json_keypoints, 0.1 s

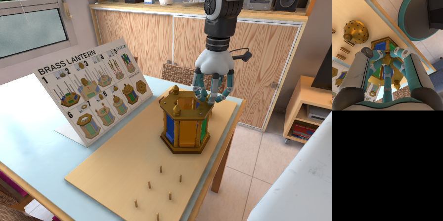R 445 -95 185, 0 0 -100, -15 99 0, 30, tips 0 -23 147, 22 -8 147, 13 19 146, -14 18 147, -22 -7 146. Camera 146 329 488, 63 -52 -58, -64 -77 -1
{"arm": {"points": [445.0, -94.6, 304.6, 448.7, -119.5, 184.6, 441.1, -70.3, 184.5], "thumb": [0.0, -23.0, 146.9], "index": [22.3, -7.5, 146.9], "middle": [13.1, 18.6, 146.2], "ring": [-13.6, 18.3, 146.6], "little": [-21.8, -7.3, 146.1]}}

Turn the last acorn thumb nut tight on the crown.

{"arm": {"points": [444.8, -94.9, 303.8, 459.1, -115.5, 183.9, 430.4, -75.0, 183.7], "thumb": [0.0, -22.0, 146.9], "index": [21.3, -6.5, 146.9], "middle": [13.1, 18.9, 145.6], "ring": [-13.2, 18.6, 146.5], "little": [-22.4, -7.6, 146.6]}}
